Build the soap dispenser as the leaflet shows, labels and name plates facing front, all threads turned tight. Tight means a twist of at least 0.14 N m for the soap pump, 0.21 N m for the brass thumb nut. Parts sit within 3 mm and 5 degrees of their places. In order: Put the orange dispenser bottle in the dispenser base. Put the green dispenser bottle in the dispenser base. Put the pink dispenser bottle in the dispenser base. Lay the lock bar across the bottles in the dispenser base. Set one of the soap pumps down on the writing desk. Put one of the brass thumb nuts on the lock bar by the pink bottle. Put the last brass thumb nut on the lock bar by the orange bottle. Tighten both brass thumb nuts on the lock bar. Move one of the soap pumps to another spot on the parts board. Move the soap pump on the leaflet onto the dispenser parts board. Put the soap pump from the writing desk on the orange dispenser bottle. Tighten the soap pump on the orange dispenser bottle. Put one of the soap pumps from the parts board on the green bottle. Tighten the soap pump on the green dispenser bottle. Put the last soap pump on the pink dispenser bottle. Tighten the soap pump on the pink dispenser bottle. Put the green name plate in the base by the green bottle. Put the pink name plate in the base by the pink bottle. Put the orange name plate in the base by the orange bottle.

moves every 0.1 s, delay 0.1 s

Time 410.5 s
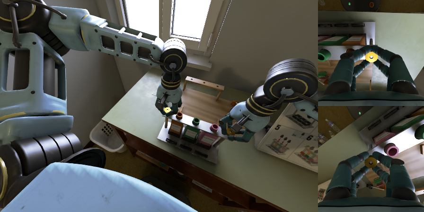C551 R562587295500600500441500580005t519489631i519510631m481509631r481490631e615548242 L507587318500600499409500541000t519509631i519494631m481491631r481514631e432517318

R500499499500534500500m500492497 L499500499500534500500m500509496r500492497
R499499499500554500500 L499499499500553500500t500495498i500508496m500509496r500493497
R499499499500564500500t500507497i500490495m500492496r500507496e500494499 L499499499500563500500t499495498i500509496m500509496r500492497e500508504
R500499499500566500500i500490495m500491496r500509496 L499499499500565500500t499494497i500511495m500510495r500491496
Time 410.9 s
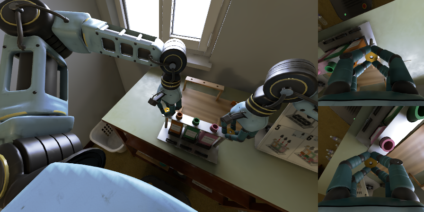C551 R562587295500600500481500598000t519492630i519507630m481506630r481493630e615548242 L507587318500600499435500576000t519506630i519494630m481494630r481509630e432519319

R500499499500566500500t500506498i500489495m500490495 L499499499501565500500m500510495r500491496
R500499499500566500500 L500499499500565500500
R499499499500567499500i500490495 L500499499500566500500
R499499499500567500500t499506498i500490495r500510496 L500499500500566500500e500509504
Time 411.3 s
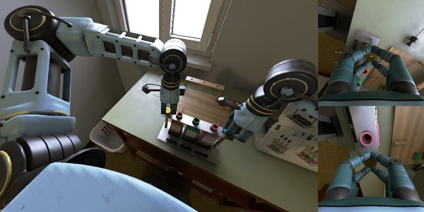C551 R562587295500600500559500581000t519493630i519506630m481506630r481493630e615546242 L507587318499600500510501599000t519505629i519495630m481495629r481509629e431522321

R499499499500567500500 L500499499500566499500
R499499499501566500500e500494499 L500499499500566500500
R499499499500566500500 L501499499500566500500
R499499499500567500500 L501499499500566500500
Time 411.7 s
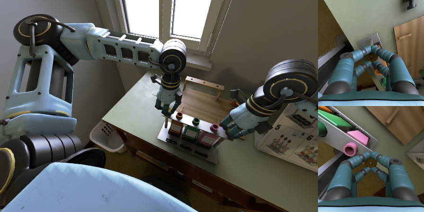C551 R562588295500600500599500511000t519493630i519506630m481506630r481493630e615545241 L506587318499600500580501560000t519505629i519495630m481495629r481508629e431526322

R499499500500567500500 L501499499500565499500e500507502
R499499500500567500500 L501499498500565499500
R500499500500566500500e499493500 L501499498500566499500
R500499500500566500500 L501499498500566500500
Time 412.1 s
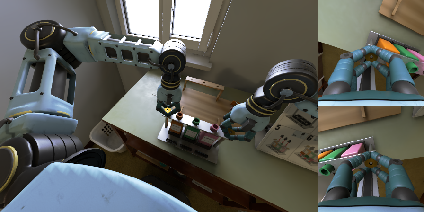C551 R562587295500600500575500434000t519493630i519506630m481506630r481494630e615544241 L507587318500600500599500483000t519505629i519495630m481495629r481508629e431529323

R500499500500567499500 L501499498500566500500
R500499500500567499500 L501499498500566500500
R500499500500567500500 L501499497500566500500e500506502
R500499500501566500500 L501499497500566500500
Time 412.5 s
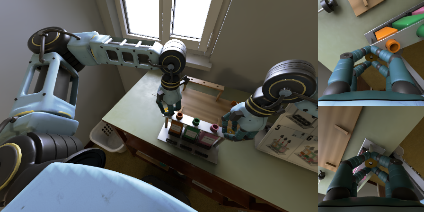C551 R562588295500600499502499400000t519494630i519506630m481507630r481494630e615542241 L507588318500600500555500416000t519505629i519495630m481495629r481508629e431532324

R500499499501566500500 L500499497500566500500
R500499499500567500500e499493499 L500499497499566500500
R500499500500567500500 L500499497499565500500e501505501
R500499500500567500500 L500499497500565500500
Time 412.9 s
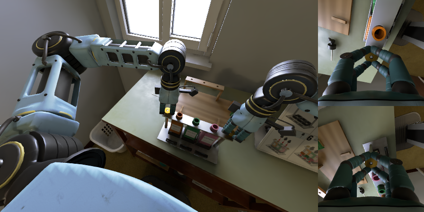C551 R562587295500600500428500431000t519494630i519506630m481507630r481494630e615540240 L507587318500600500476500403000t519505629i519495630m481495629r481508629e431534325

R500499499500566500500 L500499497500566500500
R500499499500566500500 L500499498500566500500
R500499499500567500500 L500499498500566501500e502505502
R500499499500555500500 L499498498500554501500
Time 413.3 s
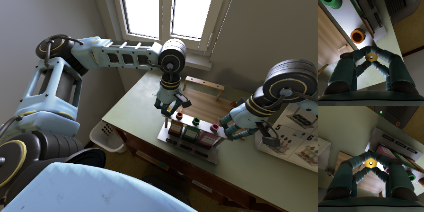C551 R562587295500600500400500506000t519493630i519506630m481507630r481494630e615538240 L507587318501600500413501451000t519505629i519495630m481495629r481508629e431537325

R500499499500532500500 L499498498500532501500
hold
R500499499500503500500
L499499498500500500500
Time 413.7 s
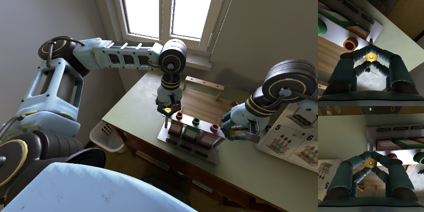C551 R562588295500600500410500544000t519493630i519506630m481507630r481494630e615537240 L507587318500600500401500487000t519505629i519495630m481495629r481508629e431538326

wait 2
Rt500504498i500490496m500490496r500508496 Lt499497499i500508496m500508496r500494497
Rt500498500i500498499m500498499r500500499 Lt499503500i500500498m500500499r500500499
Rt500492501i500507500m500507501r500492501 Lt499510502i500491501m500491501r500507502
Rt499490501i500510501m500510501r500489501 Lt499512502i500489501m500488501r500508502
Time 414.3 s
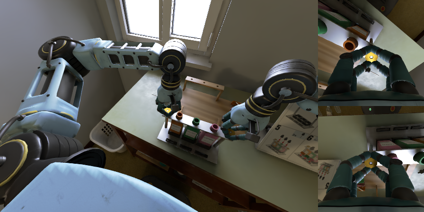C551 R562587295500600500410500544000t519492630i519507630m481507630r481493630e615537240 L507587318500600500401500487000t519506629i519494630m481494630r481509629e431538326

Rt499490501i500511501m500511501r500489501 Lt500511502i500488502m500488502r500509502
Ri500510501m500510501 Lm500490501
Rt500499500i500504500m500504500r500498500 L500499499t500501500i500497500m500495501r500503500
Ri500501500m500501500 Lm500499500r500501500
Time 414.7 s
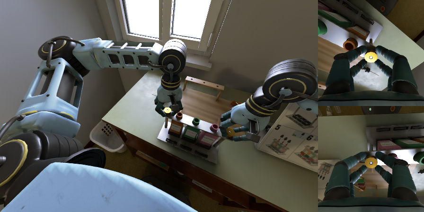C551 R562587295500600500410500544020t518482631i519518631m481518631r481482631e615537240 L507587318500600500401500487020t519518631i519482631m481482631r481517631e431538326

R499500500500487500500i500498500m500498500 L500499499500488500500i500501500m500502500r500499500
R499499499500465500500 L500500499500466500500
R500499499500446500500 L500500499500447500500
R500499499500437500500e500503501 L499499499500437499500e499493498
